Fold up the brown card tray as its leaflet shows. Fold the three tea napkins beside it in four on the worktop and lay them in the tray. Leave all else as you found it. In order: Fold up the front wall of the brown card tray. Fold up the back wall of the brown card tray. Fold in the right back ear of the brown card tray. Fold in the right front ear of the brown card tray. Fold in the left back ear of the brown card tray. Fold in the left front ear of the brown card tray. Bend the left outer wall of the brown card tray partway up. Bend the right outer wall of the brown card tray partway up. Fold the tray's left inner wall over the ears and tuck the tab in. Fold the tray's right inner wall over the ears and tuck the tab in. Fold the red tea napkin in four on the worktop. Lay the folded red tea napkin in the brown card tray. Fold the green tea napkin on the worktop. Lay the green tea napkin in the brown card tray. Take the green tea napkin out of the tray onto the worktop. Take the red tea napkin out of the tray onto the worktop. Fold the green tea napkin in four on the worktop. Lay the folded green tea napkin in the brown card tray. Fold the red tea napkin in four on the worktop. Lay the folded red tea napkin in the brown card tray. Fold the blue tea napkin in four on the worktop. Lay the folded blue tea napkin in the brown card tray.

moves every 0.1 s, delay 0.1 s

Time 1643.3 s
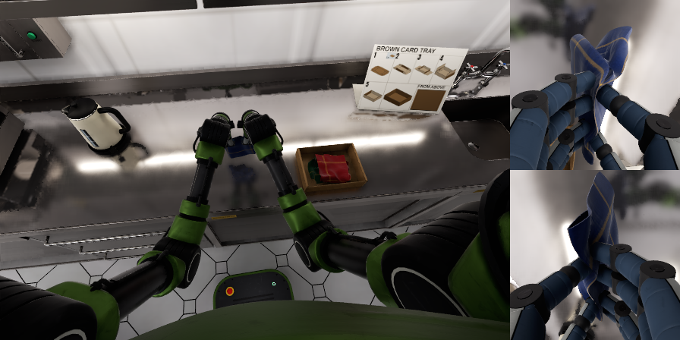C561 R491682383481595523509525404000t500491647i512504648m488505648e539654277 L475681381511596527484475595000t500509647i512492649m488493648e451653267

R499492505
L499495502
hold
hold
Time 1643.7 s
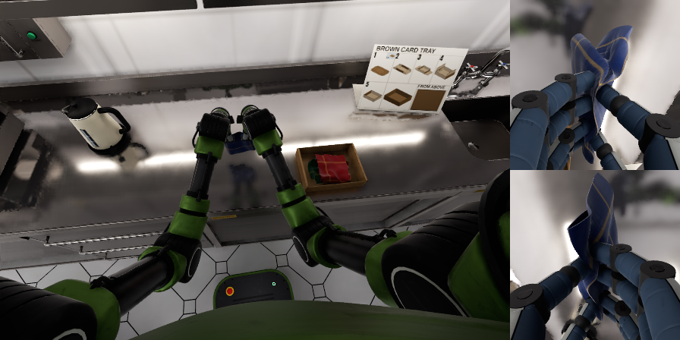C561 R490679385481595523509525404000t500491647i512504648m488505648e538653279 L475679383511596527484475595000t500509647i512492649m488493648e451652269

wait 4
L500499499
hold
B500499500
B501493500
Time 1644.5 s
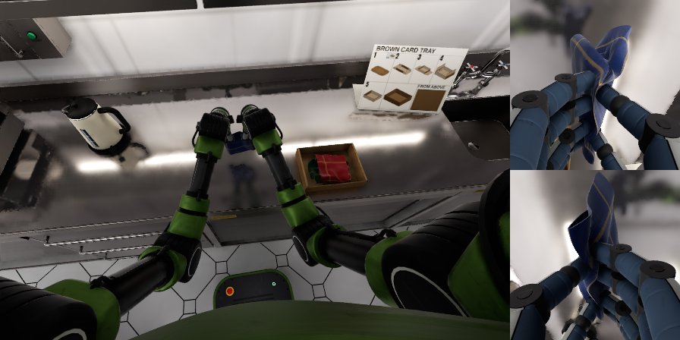C561 R490679385481595523509526404000t500491647i512504648m488505648e538653280 L474678383511596527484475595000t500509647i512492649m488493648e451652270

B501484500
B502473500
R505499500500500500500 B503464500
B505455500
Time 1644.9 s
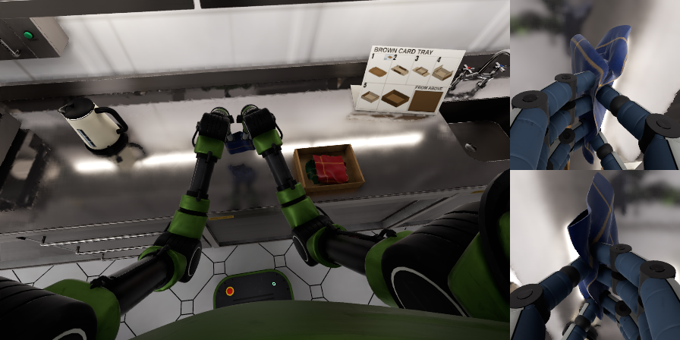C561 R493679386482595524509526404000t500491647i512504648m488505648e542653280 L477678384512595527483475595000t500509647i512492649m488493648e455652270

B505447500
B506441501
B506437501
B506434500
